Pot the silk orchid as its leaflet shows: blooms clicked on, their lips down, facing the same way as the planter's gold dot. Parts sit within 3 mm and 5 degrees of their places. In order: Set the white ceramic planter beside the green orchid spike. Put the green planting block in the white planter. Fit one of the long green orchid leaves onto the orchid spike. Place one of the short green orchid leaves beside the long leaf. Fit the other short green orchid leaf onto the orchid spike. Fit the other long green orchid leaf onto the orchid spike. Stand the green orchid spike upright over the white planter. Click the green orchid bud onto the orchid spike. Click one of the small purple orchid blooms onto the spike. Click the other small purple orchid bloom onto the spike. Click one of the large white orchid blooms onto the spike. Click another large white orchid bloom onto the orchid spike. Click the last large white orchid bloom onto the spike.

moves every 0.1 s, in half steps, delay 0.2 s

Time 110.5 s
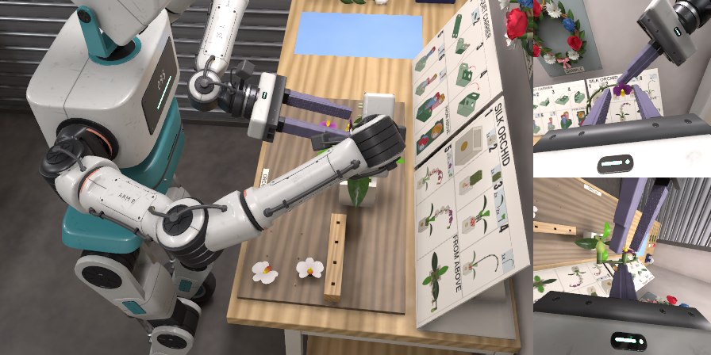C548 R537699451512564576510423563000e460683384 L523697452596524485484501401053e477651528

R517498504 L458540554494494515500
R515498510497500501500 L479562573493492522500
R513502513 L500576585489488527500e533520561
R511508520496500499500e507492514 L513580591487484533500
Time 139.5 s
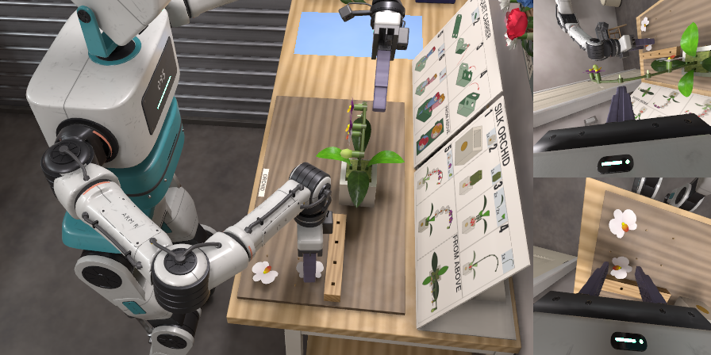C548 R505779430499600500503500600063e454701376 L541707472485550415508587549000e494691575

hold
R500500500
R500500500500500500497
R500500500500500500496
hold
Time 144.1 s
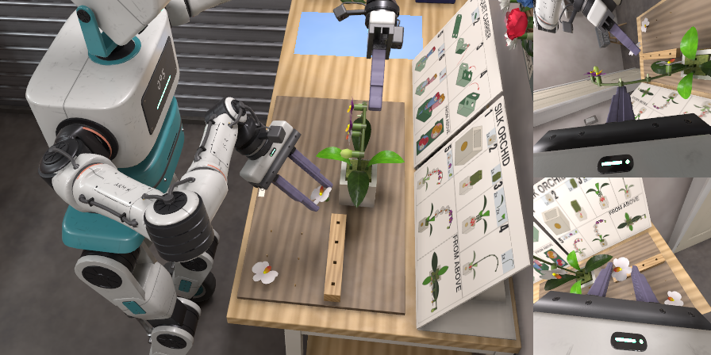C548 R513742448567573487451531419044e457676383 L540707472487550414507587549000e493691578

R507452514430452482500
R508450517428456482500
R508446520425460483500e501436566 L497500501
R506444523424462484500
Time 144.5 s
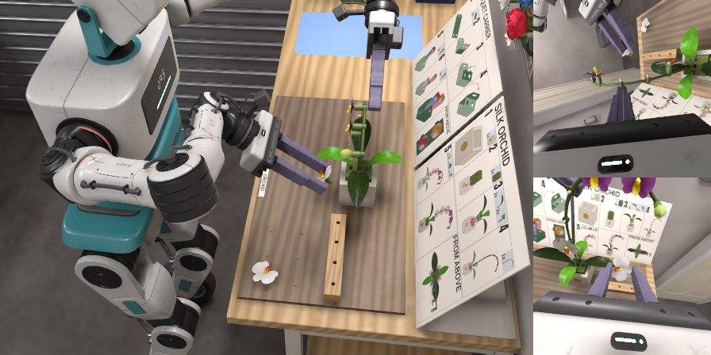C548 R515731451582555483488487402044e459666392 L539707472487550414507587549000e493691578

R501440530422466483500
R500438539420470482500
R497440554420474482500
R497442568421478480500 L499500502
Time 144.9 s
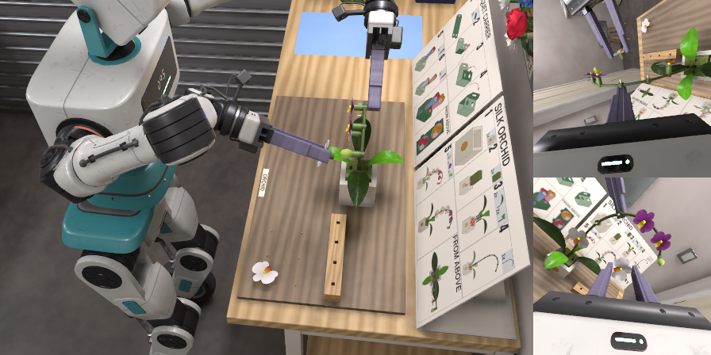C548 R516719457593532481508434425044e458653408 L539707472487550414507587550000e493691578

R503452574428484482500
R514466572438488484500
R533480551451492486500 L498500499
R551490525463494490500
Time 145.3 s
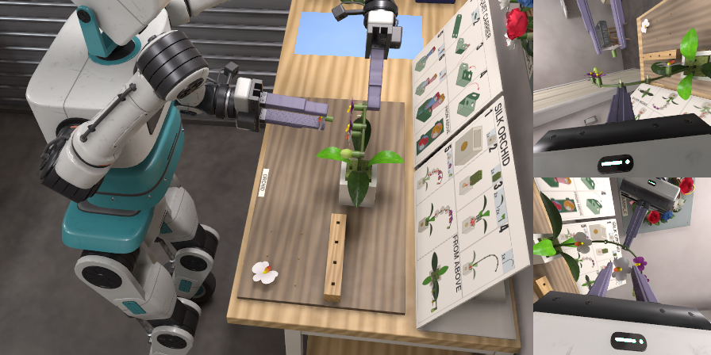C548 R516707472598509484505403475044e455643432 L539707473487550414507587549000e493691578

R550496508479496495500
R537498499
R519500496
R506500499502500501496
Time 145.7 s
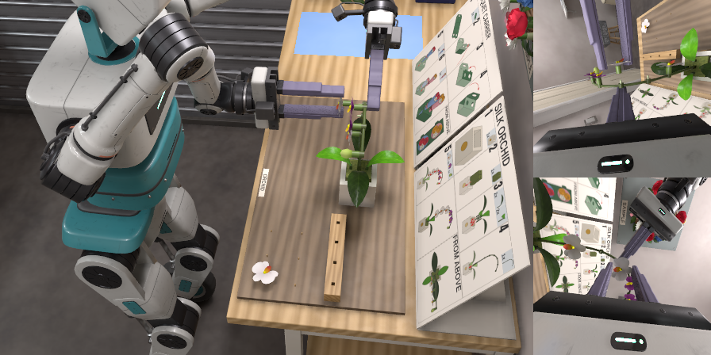C548 R526705477599499486499400498045e454644444 L539707472487550414507587550000e493691578

R500500500
R500500500500500500497
hold
R500500500500500500509
hold
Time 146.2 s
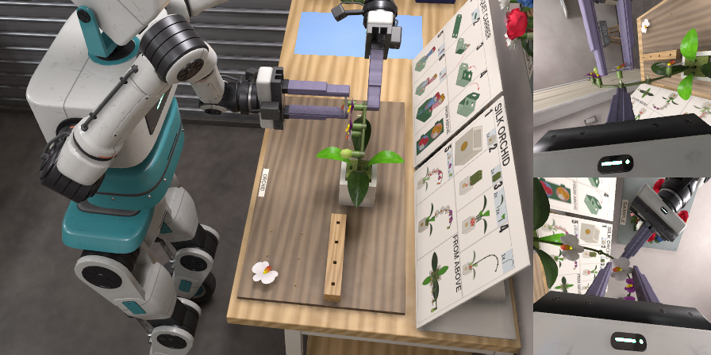C548 R527705476599500486499400498049e455644443 L539707473487550414507587549000e493691578

R500500500500500500509
hold
R500500500500500500509
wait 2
R503502499498500499490 L497500501
R506502499e512512493
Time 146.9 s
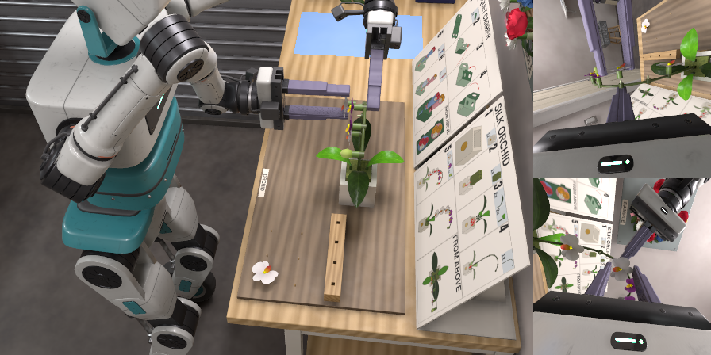C548 R527705476599500486499400498050e455644443 L539707473487550414507587549000e493691578

R508500498e517516485
R508500498e516514484
R507500500500500500500e508508491
R506500499
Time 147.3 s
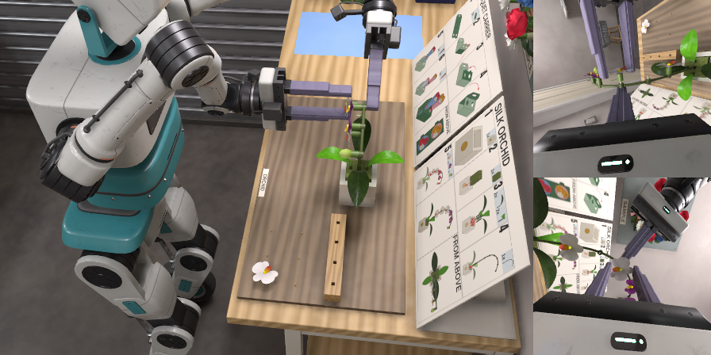C548 R529705476599499486499400499050e457646442 L538707473487550414507587549000e492691579

R506500499
hold
hold
hold
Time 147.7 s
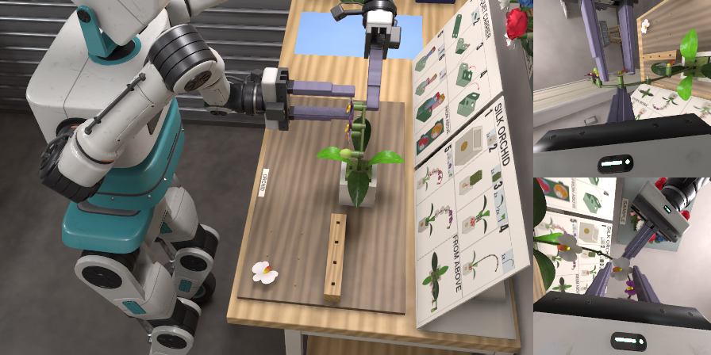C548 R530705476599499486499400499049e458647440 L538707473487550414507587549000e493691579

R504500498 L494502498500502500500
R509498497501502498500 L489502498502504501500
R513498495 L484502499501506503500
R516496494 L478504497501508503500
R520496492 L472504495502510504500
R521494490 L467504495
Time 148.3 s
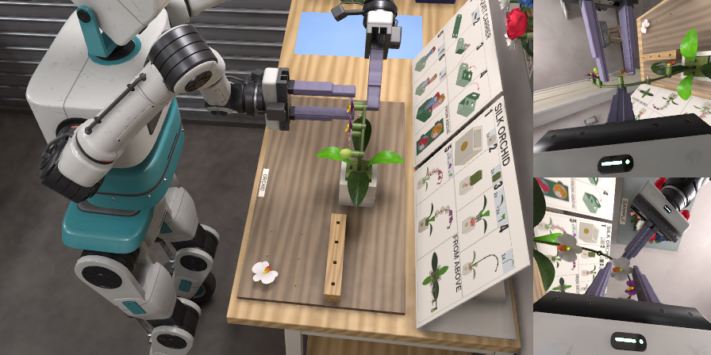C548 R530705476599499486499400498049e458647440 L538707473487550414507587549000e493691579

R524494490 L466504496502510504500
R523496491499502497500
hold
hold
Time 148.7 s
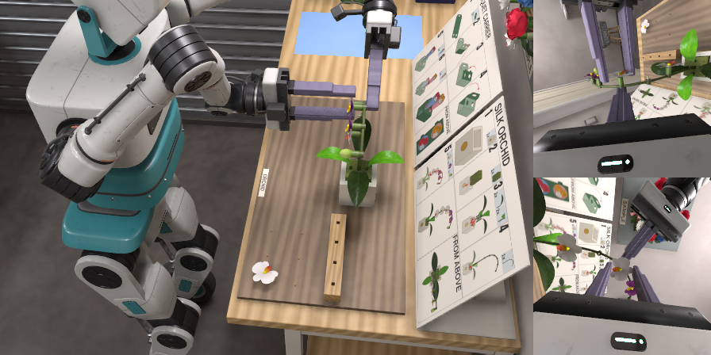C548 R530705476599499486499400498049e458647440 L538707473487550414508587549000e493692579

hold
R517496492 L476504496502508504500
R513498495 L485502497501506503500
R507500497500502500500 L494502498501502503500
R503500499500500500510 L500500500499500502500
R500500500 L502500501
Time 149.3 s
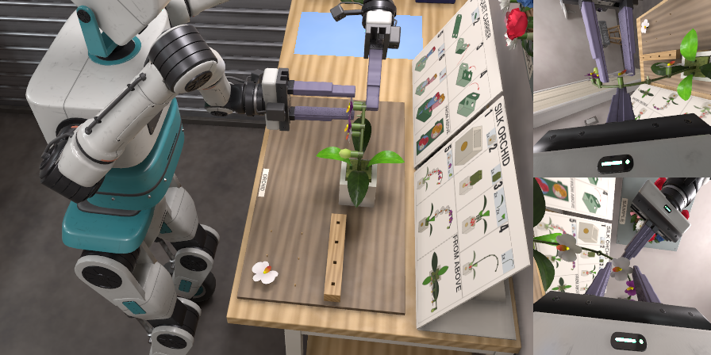C548 R530705476599498485498400498049e458647441 L538707473487550414508587549000e493692579

hold
hold
hold
hold
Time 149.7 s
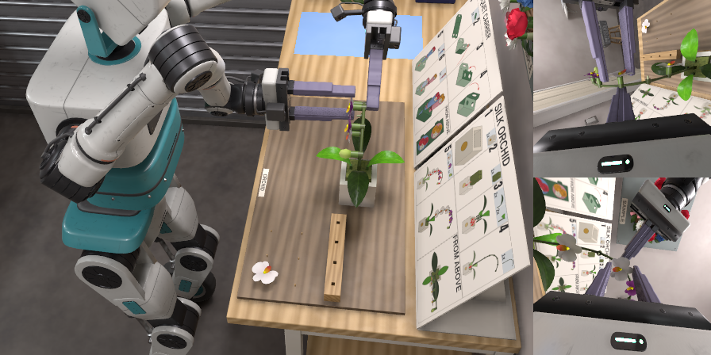C548 R530705476599498485498400498057e458647440 L538707473487550414507587549000e493692579

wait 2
R476500503 L506500499
R451502505503502502500 L512500496
R438506494523508509500 L515502496501500498500
R439514476545516512511 L514504493
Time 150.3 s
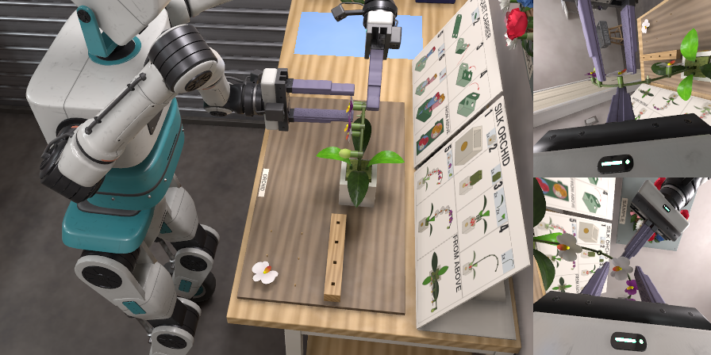C548 R528705476599498485498400498059e458647441 L539707473487550414507587549000e493692578

R450524449561526513500e493490468 L514506490503500499500
R462532428573534513500e483480462 L513510487e506492480
R469534425577540511500e490488447 L511512483503500499500
R473536433576544509500e495496443 L510514478503498499500
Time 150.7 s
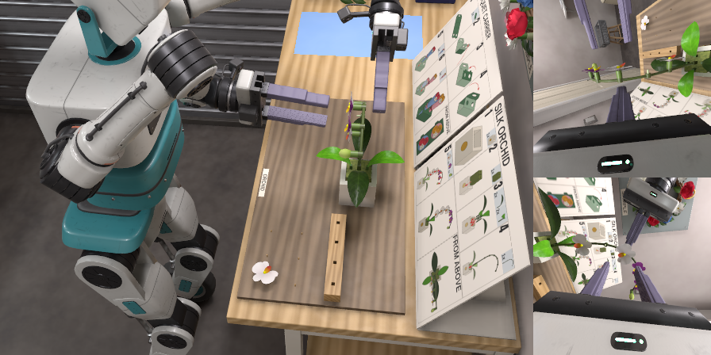C548 R516709471596512476504405469068e457646436 L542708471487551415508586550000e494692574

R473538443577546504500e504508445 L509520477506500499500
R469536453577550501500e512520443 L508520481506500499500
R467536460573554499500e500508457 L505516482506500499500
R465536466570556497500e493502464 L503516485506500499500
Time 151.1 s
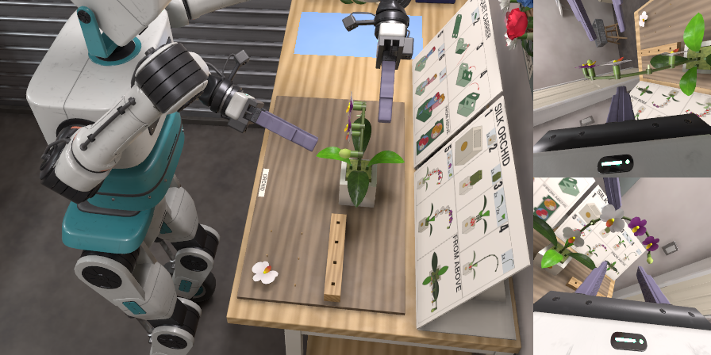C548 R509716457585536461491438422070e456644424 L544711467487553416508585552000e495691569

R462532474569558494500e498510457 L500514490
R461534479569558494500e503520449 L500514493503500499500
R462536481567560495500e502524448 L499512502504500501500
R462538481564562495500 L497508512506500499500
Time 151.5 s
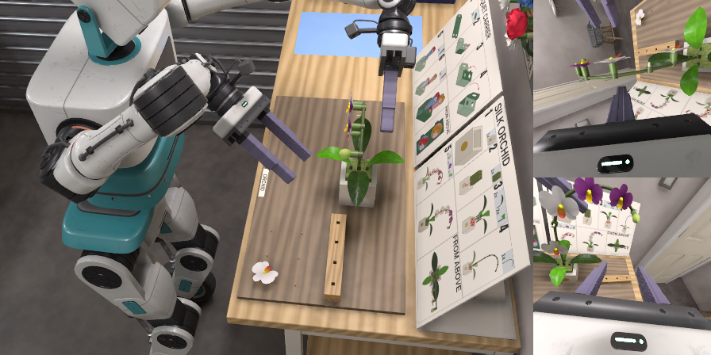C548 R501724449568558455454486412070e456647415 L545715464487556418509583555000e496691566

R461538486562564494500 L494504520
R461540486561566496500 L494504523504500498500
R460544485560568500500 L495506525506500499500
R461546483558570503500 L494506527507500500500
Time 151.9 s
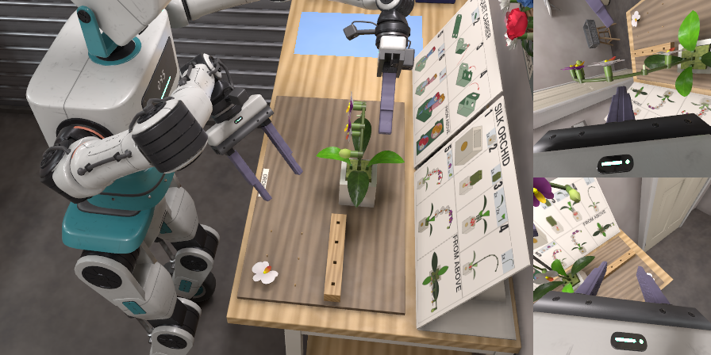C548 R493732445551576460420526446070e455652402 L544717466487558420509581558000e496691567

R465552481554572506500 L494508530506500499500
R469562479551572510500 L495510528506500499500
R476574471548574515500 L496510527
R485582461543574519500 L495508521
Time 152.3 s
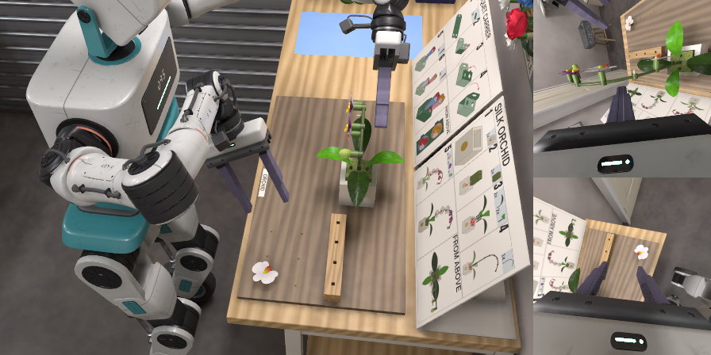C548 R484742442533591476407536508070e451662386 L543718471488562422510579561000e495690572

R495590453533568523500 L498510518503500499500
R501590452523558523500 L498508513
R502574458514540519500 L499506512
R501552470507524512500 L500506510
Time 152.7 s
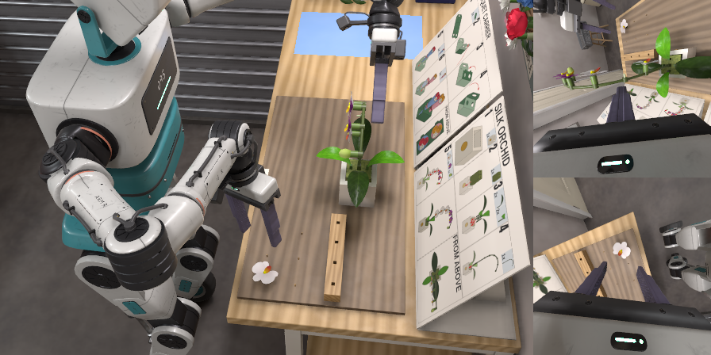C548 R481760434511599494424512564070e443679371 L542720476489564424510577563000e493691576

R501526484501512506500
L499502502
hold
hold
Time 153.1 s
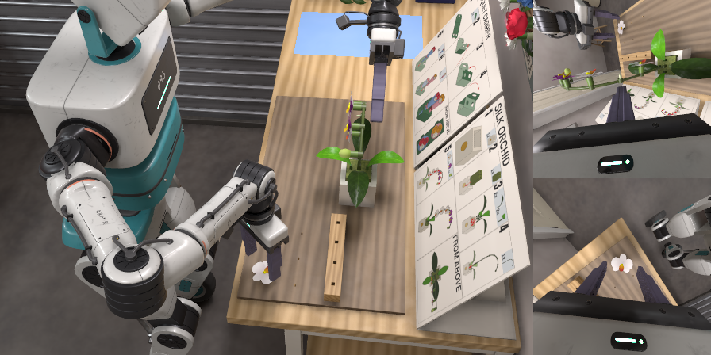C548 R481772427500600500440500580070e440686367 L542721478489564424510577563000e493691577

hold
R500500500
R500502500
R500516500
R501532503e506508499
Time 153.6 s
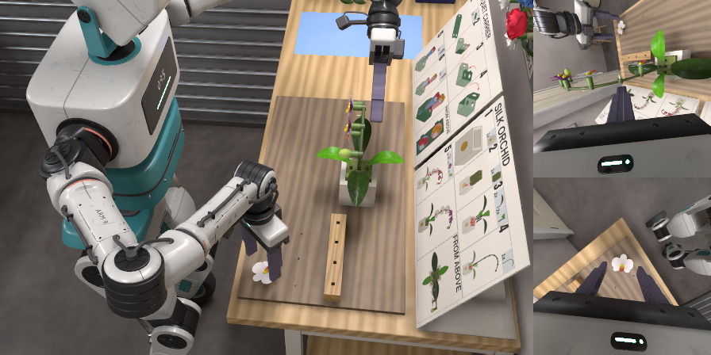C548 R481772427500600500440500580070e441686367 L542722478489564424510577563000e493691577

R501538503e509506504
R502534501
R500526500
R500518500
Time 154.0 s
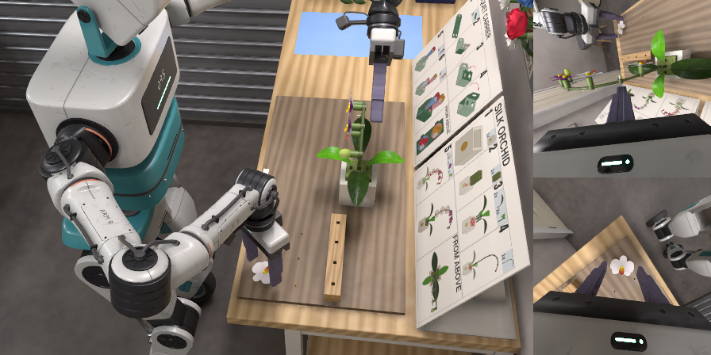C548 R481778427500600500440500580070e442688367 L542722478489564424510577563000e493691577

R500510500
hold
hold
R500500500503500499497
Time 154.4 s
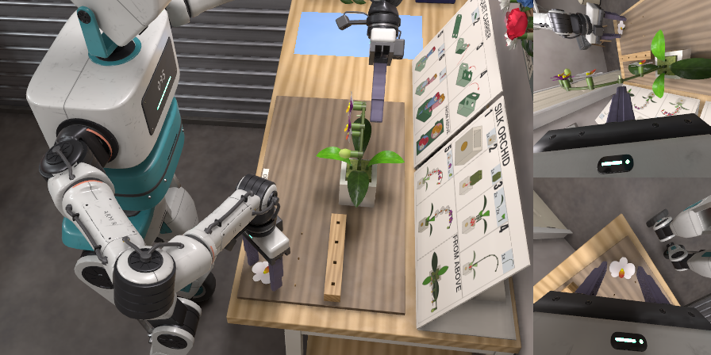C548 R481782427500600500440500580070e443690368 L542722478489564424510577563000e493691577

R500500500503500499496
R498500499500500500500
hold
R500500500500500500497
hold
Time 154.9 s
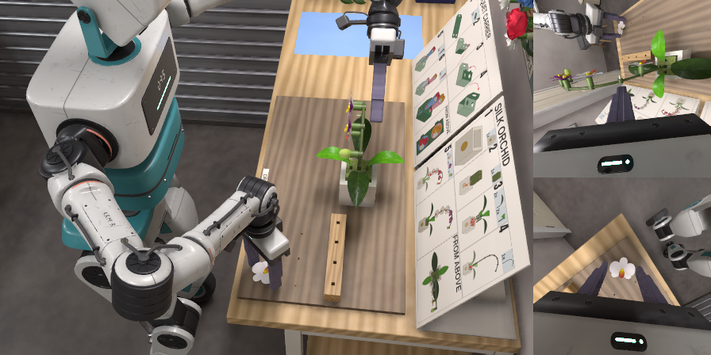C548 R481782427500600501440500580066e442690367 L542722478489564424510577563000e493691577

R500500500500500500497
hold
R500500500500500500497
hold
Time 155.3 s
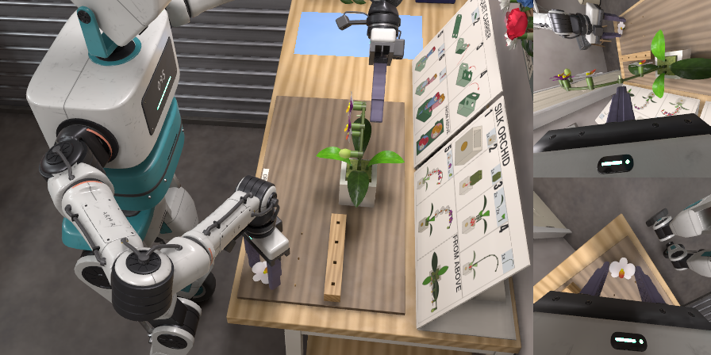C548 R481782427500600501440500580060e442690367 L542722478489564424510577563000e493691577

R500498500
R500490500500500500497
R500480500
R500474500
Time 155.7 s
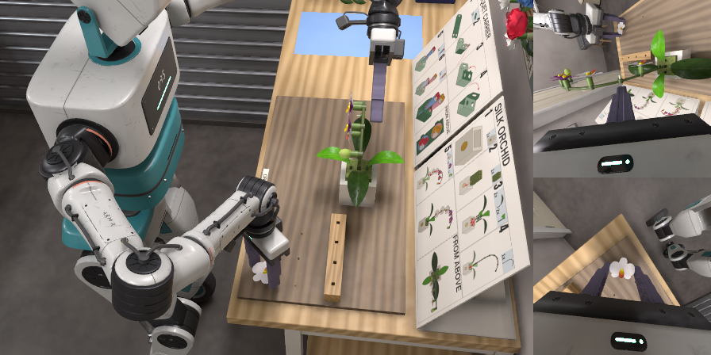C548 R481782427500600501440500580058e442690367 L542722478489564424510577563000e493691577

R500470500
R500470500500500500497
R500474500499500502496
R502484501
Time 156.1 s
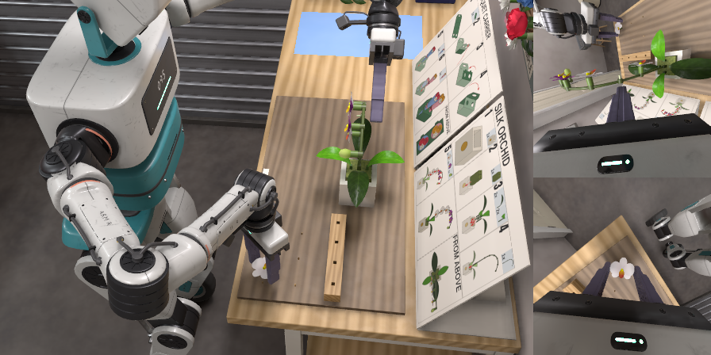C548 R481776427501600501440500580055e441688367 L542722478489564424510577563000e493691577

hold
hold
R518490505500484490500
R540476513499466480500 L499498502
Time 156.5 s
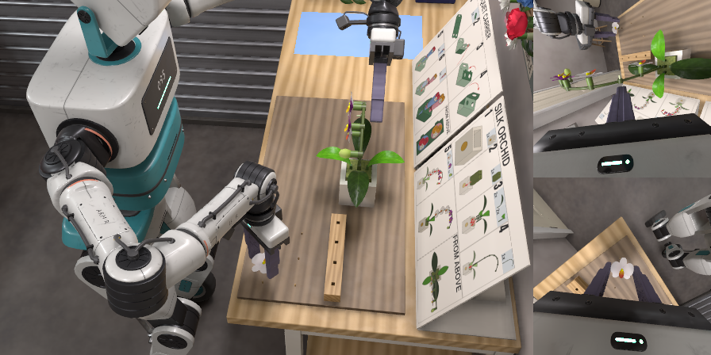C548 R481773427500600500440500580052e441686367 L542722478489564424510577563000e493691577

R563462518497450469500e501478506 L496498502500502500500
R578452524493440461500e503476507
R581448526488434458500 L496500499
R580448525480432455500
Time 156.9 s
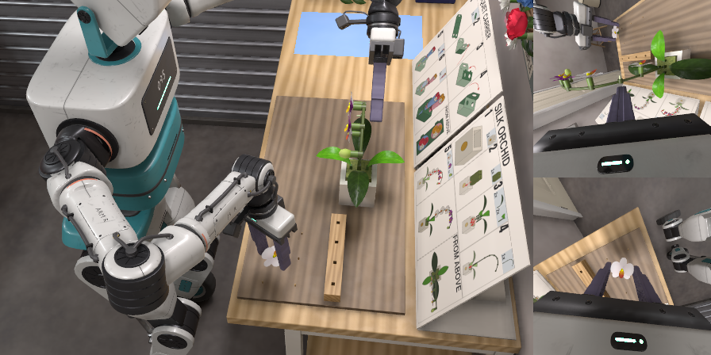C548 R489768430514599500424510564052e441684368 L542721479488564424510577563000e493691577

R575448525474434453500 L496500502
R570446526468436451500 L496500502
R561444527461442451500e515480517
R555442530454448450500e522474525 L497500501
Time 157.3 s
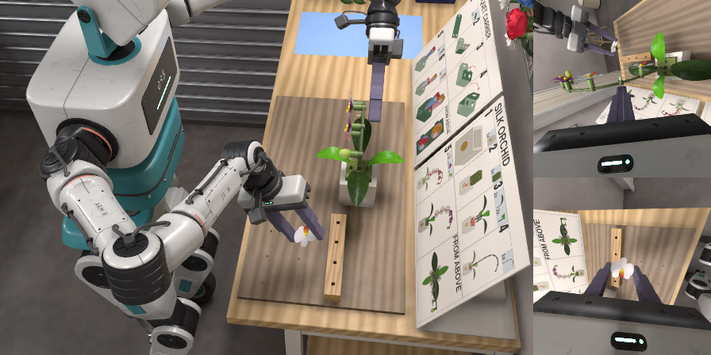C548 R507756435545589501412544517052e442681369 L541721479488564424511577563000e493691578

R547438537448452452500
R536436544442458453500 L499500502
R520434552437466454500
R507432561434472455500 L497500501
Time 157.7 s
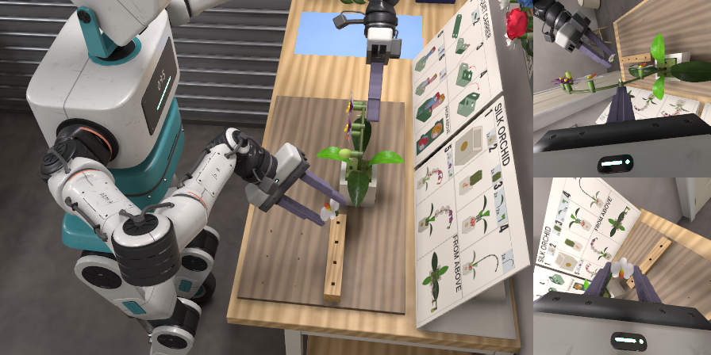C548 R519744442574568499437568463052e447676375 L540721479488564424511577563000e493691579

R494434573430478457500
R481440584430484460500
R475450597433490464500e556470688
R475462601438494470500e534486688 L497500501
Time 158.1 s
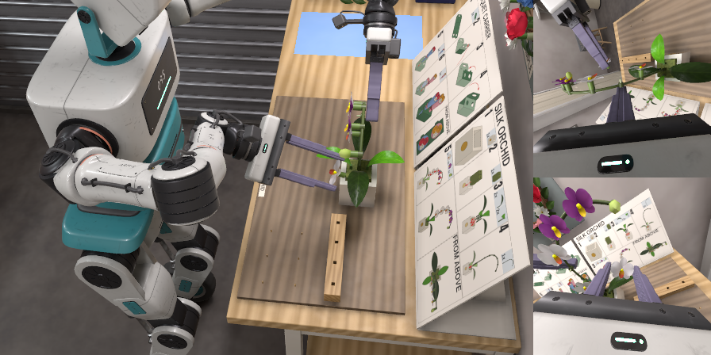C548 R521729455592537491471553420052e462667396 L540721479488564424511577563000e492691579

R488476596451498476500e514502657
R507488582464500482500
R534494552475500488500
R552496523480500491500
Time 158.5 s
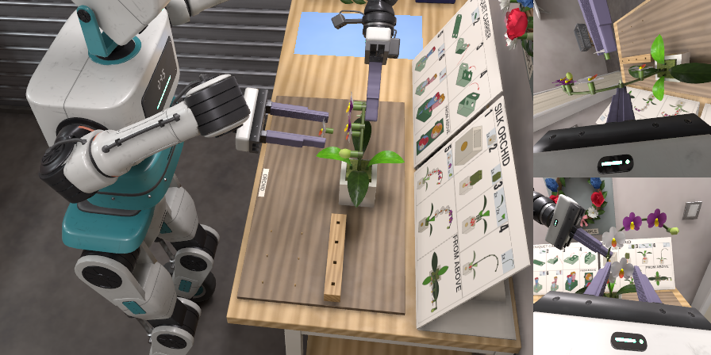C548 R517721476598509485484517403052e470663434 L539721479488564424511577563000e492691579

R550498505 L498500499
R536500498
R519500496500498500500
R507500497500498500496
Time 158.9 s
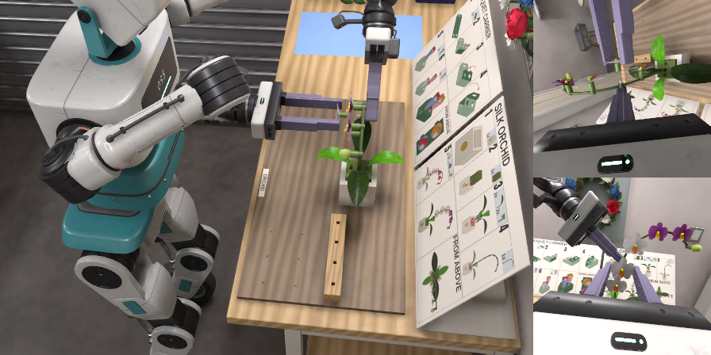C548 R526720483599500484484503401052e469665444 L539721479488564424511577563000e492691579

R501500498500500500509
R500500500500500500509
hold
R500500500500500500509
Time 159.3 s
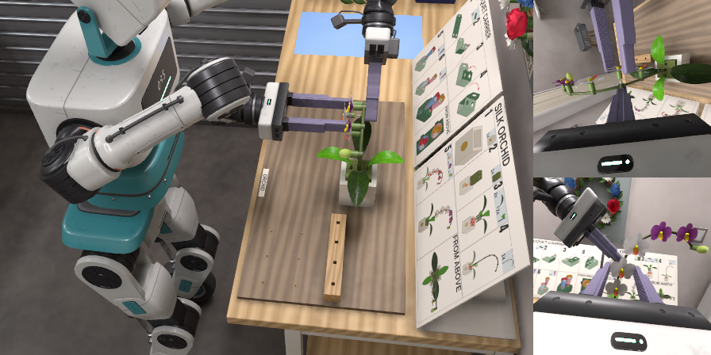C548 R528720483599500485485503401055e469664443 L539721479488564424511577563000e492691580

hold
hold
R500500500500500500509
hold
R500500500500500500509
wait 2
R503502499499500502490
R506502499
R508500498
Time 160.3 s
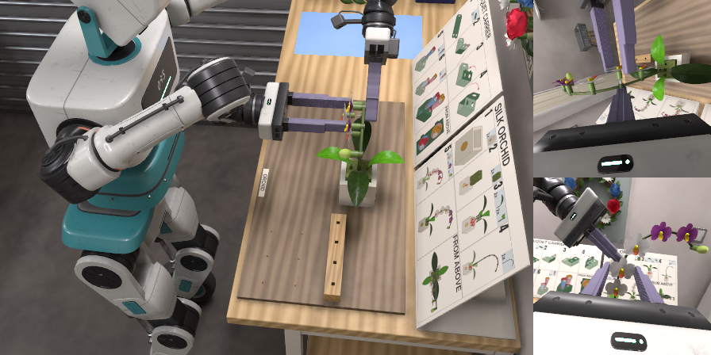C548 R528720483599500485485502401058e469664443 L539721479488564424511577563000e492691579

R508500498
R507500500
R506500499
hold
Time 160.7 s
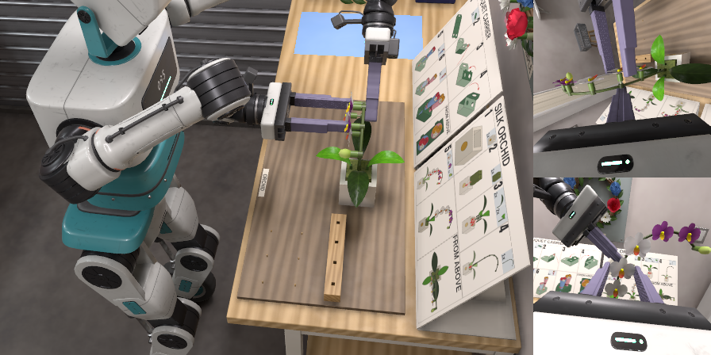C548 R530720482599500485484502401056e469664443 L539721479488564424511577563000e492691579

R503500499
hold
R500500500
hold
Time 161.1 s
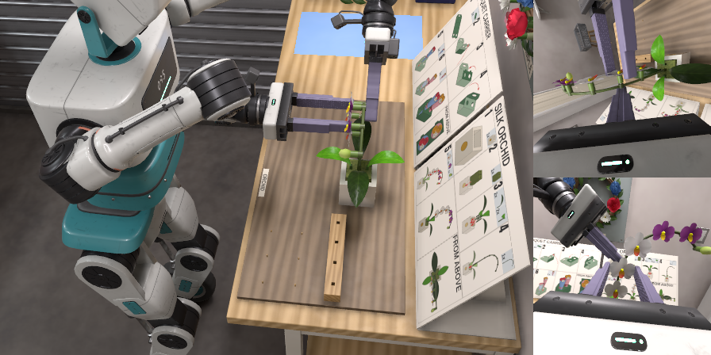C548 R531720482599500485485502401056e470664442 L539721479488564424511577563000e492691579

hold
R506500499 L493502500502502501500e500494500
R512498496500502500500 L488502499e498492503
R513498495 L484502499501504503500
R516496494 L477502499501506506500
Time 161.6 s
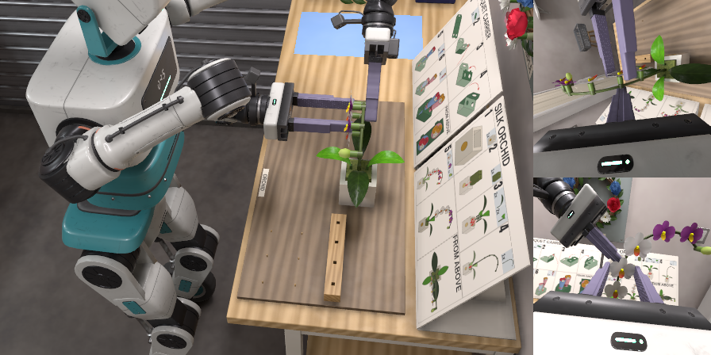C548 R531720482599500485485502401056e470664442 L539721479488564424511576564000e492691579

R521496490 L473504496503508507500
R522496489499504497500 L469504496504510505500
R522496489
L468504497501510506500
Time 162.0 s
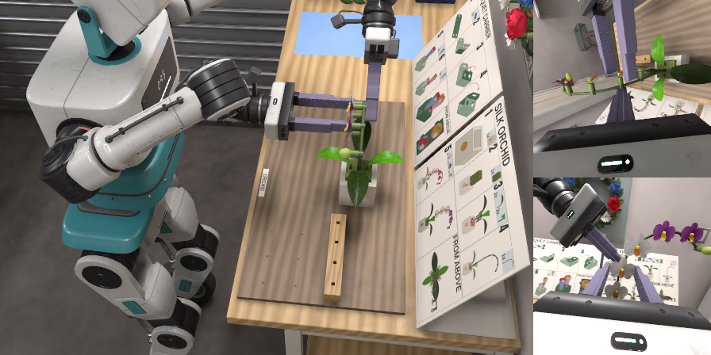C548 R531720482599501485485502401056e470664442 L539721479488564425510576564000e492691580

R525496488500502500500
hold
hold
hold
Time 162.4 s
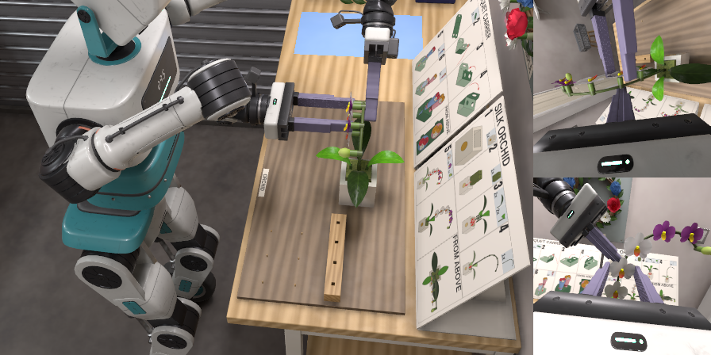C548 R531720482599500485485502401056e470665442 L539721479488564424511576564000e492691580

R518496491 L478504497501506506500
R512498493500502500500 L485502497501504503500
R507500497 L494500498501502503500
R503500499500500500511 L503500499499502502500
L504500501500500500500
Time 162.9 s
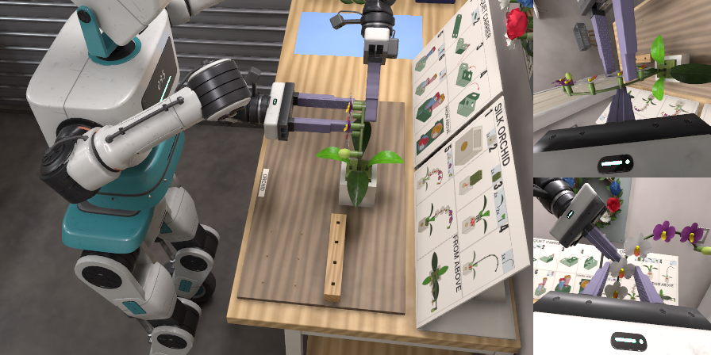C548 R531720482599500484484502401056e470664442 L539721479489564424511576564000e492691580

L502500501500500500500
L500498500
hold
hold
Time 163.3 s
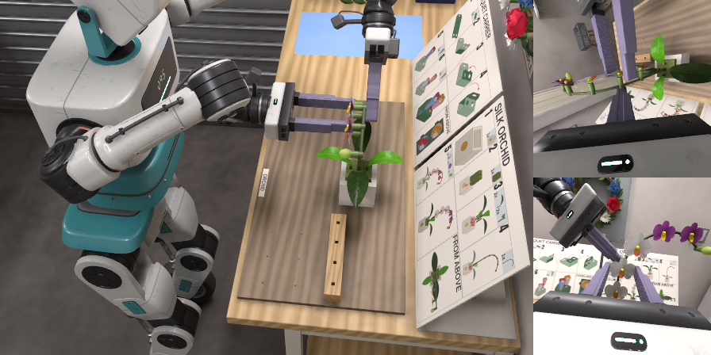C548 R531720482599501484484502401064e470664442 L539721479488564424511577563000e492691580

hold
hold
R486502503 L526500498500500500540
R472502505 L548498501500500500540
R462500506500496500500 L544492518500500500540
